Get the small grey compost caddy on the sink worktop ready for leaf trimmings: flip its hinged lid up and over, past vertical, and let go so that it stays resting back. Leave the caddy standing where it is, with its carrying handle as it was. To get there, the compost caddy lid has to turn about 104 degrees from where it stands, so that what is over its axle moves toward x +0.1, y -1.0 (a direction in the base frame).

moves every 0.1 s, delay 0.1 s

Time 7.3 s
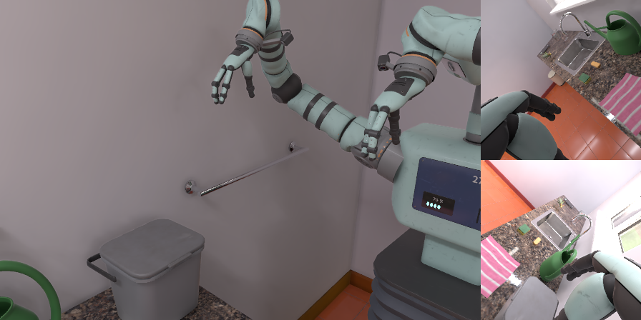C520 R500537464500600500428500431080t513490603i518589604m503590605e537542530 L561545399500600500572500569081t513510603i518411604m503411605e631513363

R502498500 L502499500
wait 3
Re503498502
hold
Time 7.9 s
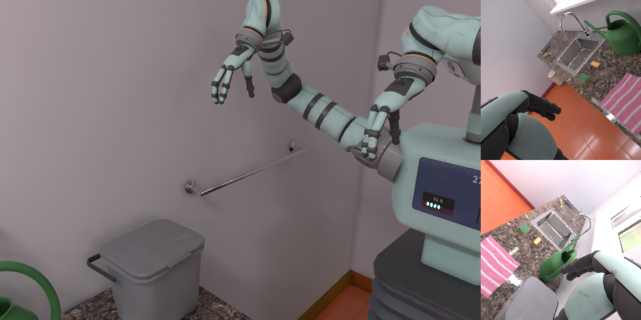C520 R500537464500600500428500431080t513490603i518589604m503590605e537542530 L561545399500600500572500569081t513510603i518411604m503411605e631513363

hold
Re503499502
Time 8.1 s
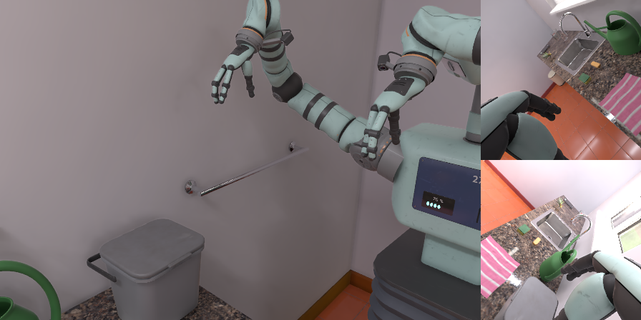C520 R500537464500600500428500431080t513490603i518589604m503590605e538542530 L561545399500600500572500569081t513510603i518411604m503411605e631513363

R502499499
Re504496502
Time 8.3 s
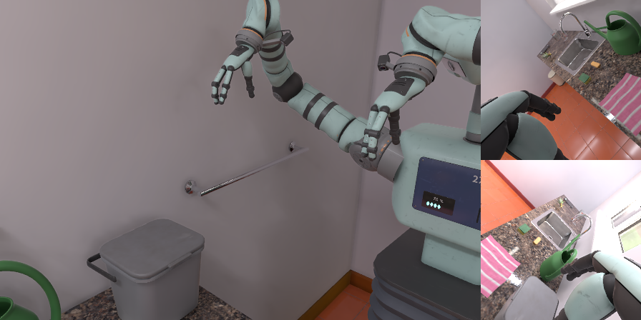C520 R500537464500600500428500431080t513490603i518589604m503590605e538541531 L561545400500600500572500569081t513510603i518411604m503411605e631513363

hold
Re505496503
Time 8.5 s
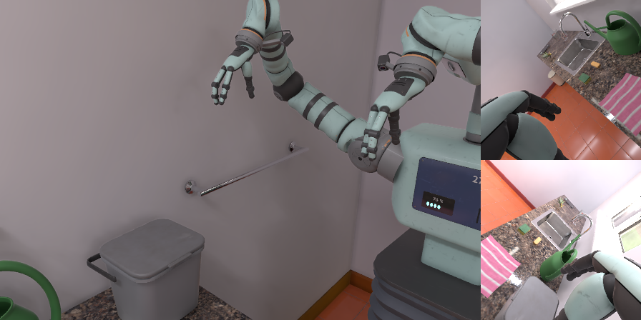C520 R500537464500600500428500431080t513490603i518589604m503590605e539540531 L561545399500600500572500569081t513510603i518411604m503411605e631513363

hold
Re507495503
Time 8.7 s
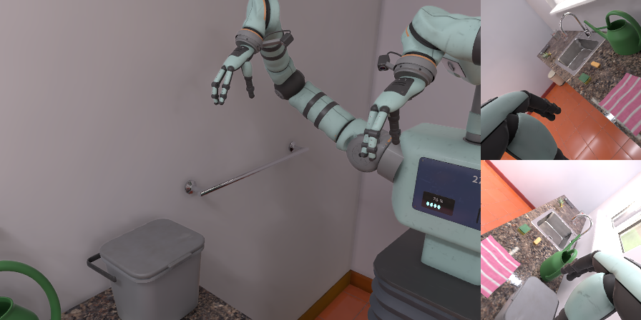C520 R500537464500600500428500431080t513490603i518589604m503590605e540539532 L561545399500600500572500569081t513510603i518411604m503411605e631513363

Re510491503
R503501500t500506501i500494501m500494500
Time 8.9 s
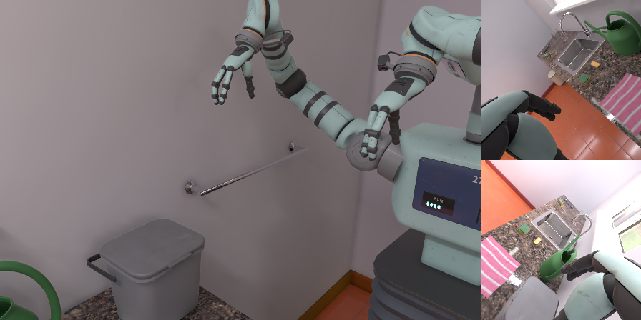C520 R500537464500600500428500431080t513490603i518589604m503590605e542537532 L561545399500600500572500569081t513510603i518411604m503411605e631514363

R504508500t500511501i500489501m500488500
R503520499502499500500t500511501i500488501m500488500
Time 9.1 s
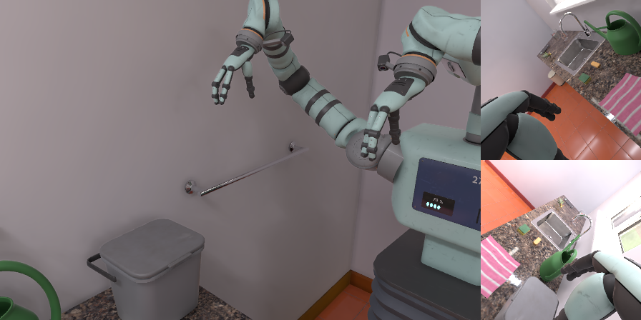C520 R500538464500600500428500431080t513492604i518586605m503587605e541540533 L561545399500600500572500569081t513510603i518411604m503411605e631513363

R503532498504498500500t500512500i500489500m500488500
R504542494506496500500t500511500i500489500m500488500e472545496
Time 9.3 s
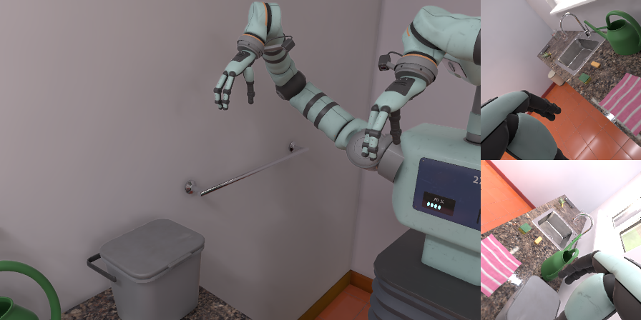C520 R501544464500600502428501430065t513500605i518578606m503578605e536547533 L561545400500600500572500569081t513510603i518411604m503411605e631514363

R504548490509494501500t500502500i500500499m500499500e479536494
R503550486512493501500t500510500i500494500m500496500e488520494
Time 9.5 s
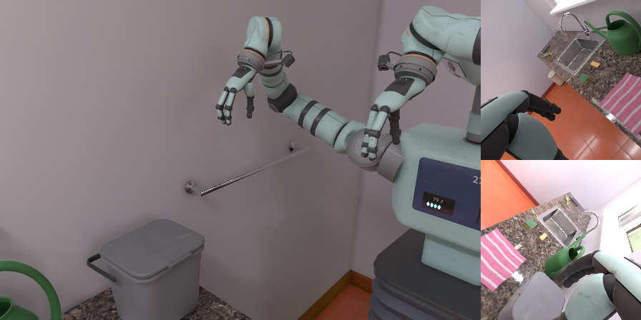C520 R501554462499600507431504428052t513506605i518571606m503572605e531556532 L561545400500600500572500569081t513510603i518411604m503411605e631513363

R502549483514492500500t500503500i500498500m500497500e492508493
R500545480516491500500t500504500i500495500m500495500e488504487
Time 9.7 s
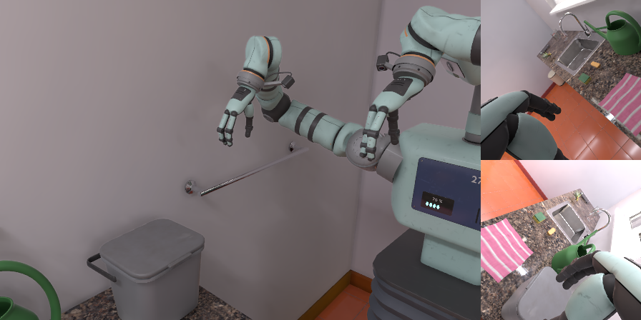C520 R501566459498599517435511425050t513509605i518571605m503572605e529558530 L561545400500600500572500569081t513510603i518411604m503411605e631513363

R498542479516490501500t500502500m500499500
R497538478516490501500t501515498i500490499m500495499
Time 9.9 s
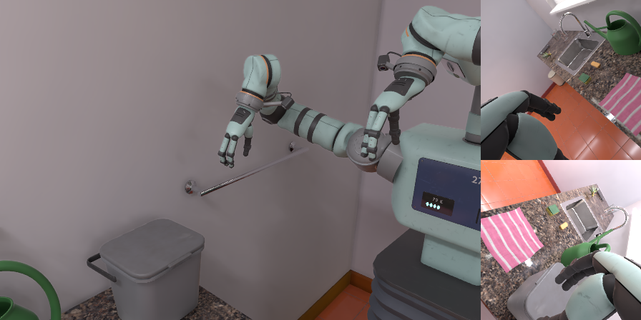C520 R500575456496596529440521423045t513511605i518568605m503569605e525560525 L561545399500600500572500569081t513510603i518411604m503411605e631513363

R495535479516490500500t500501500i500499500m500498500
R495531480516490501500t500507499i500494499m500495499
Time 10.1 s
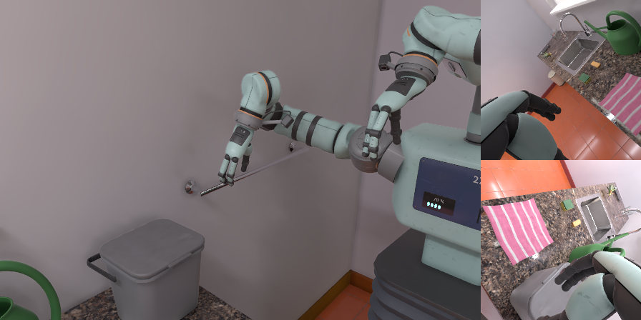C520 R499584451494591540446530421036t513517604i518564605m503567605e520564518 L561545399500600500572500569081t513510603i518411604m503411605e631513363

R495529481516490501500t499494500i500504500m500501500
R496527481516490501500m500501500
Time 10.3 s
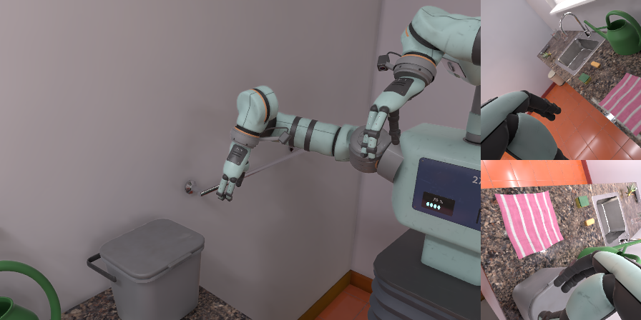C520 R497591447490586550452540422034t513517604i518563605m504565605e516568510 L561545399500600500572500569081t513510603i518411604m503411605e631513363

R496524482516490501500
R495523484516490501500 L503498500
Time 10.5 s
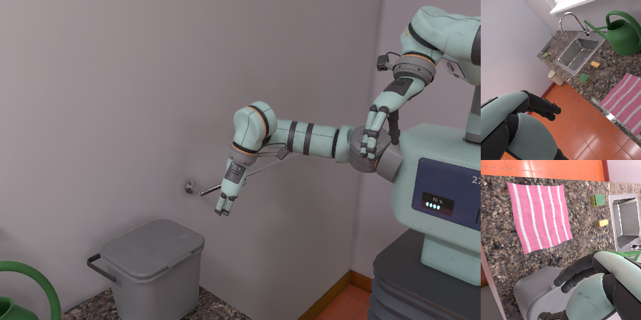C520 R495597443485579560458550424039t512514604i518566605m503566605e513571503 L561545399500600500572500569081t513510603i518411604m503411605e631513363

R494523485516490501500e494507472
R493522486516490501500e495504472
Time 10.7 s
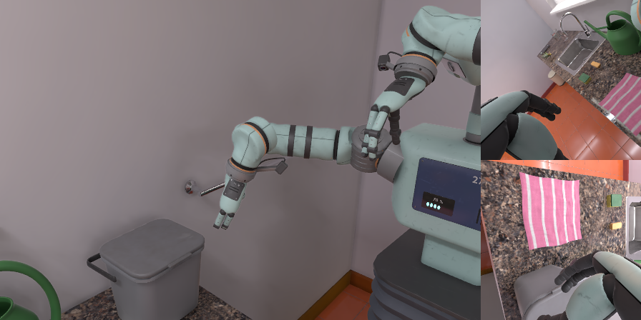C520 R494602440480571568463559428041t512513604i518567605m503567605e512572496 L561545399500600500572500569081t513510603i518411604m503411605e631513363

R493521487516489501500e496505471
R494521488516489501500e498504474
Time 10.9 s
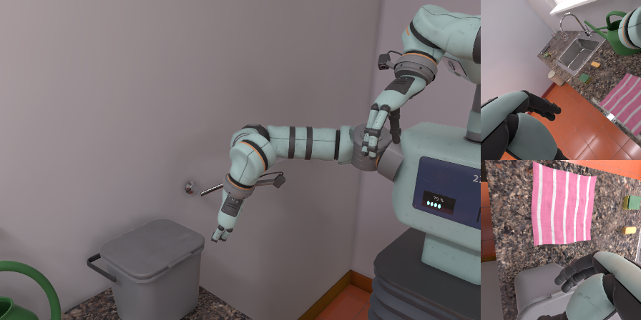C520 R491607437475561575468568434041t512513604i518567605m503567605e511573490 L561546399500600500572500569081t513510603i518411604m503411605e631514364

R494517489516490501500e499499473
R494518491516490502500e500502475
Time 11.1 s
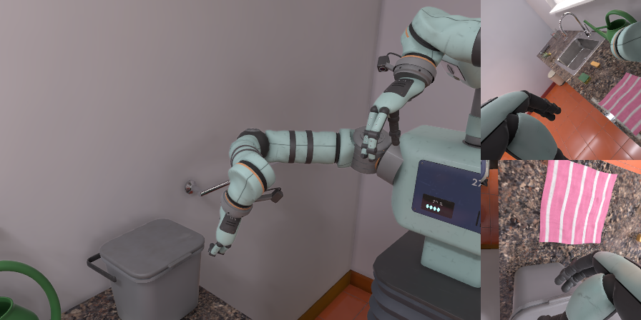C520 R489611435468551580473576440041t512513604i518567605m503567605e511572484 L561545399500600500572500569081t513510603i518411604m503411605e631513364

R494521492516490501500e501509477
R493516493515490501500e502507477
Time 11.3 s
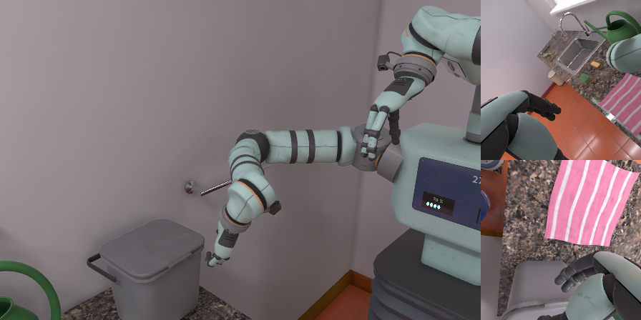C520 R487616433462541583476583449041t512513604i518567605m503567605e511574479 L561546399500600500572500569081t513510603i518411604m503411605e631513363

R493518494516490501500e502506477
R493518496516489501500e502509480
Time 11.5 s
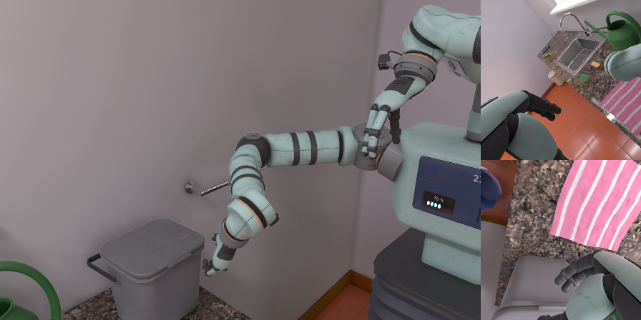C520 R485620432456530584480588458041t512513604i518567605m503567605e511575474 L561545399500600500572500569081t513510603i518411604m503411605e631513363

R493516497516490501500
R493515499516490501500e504513484
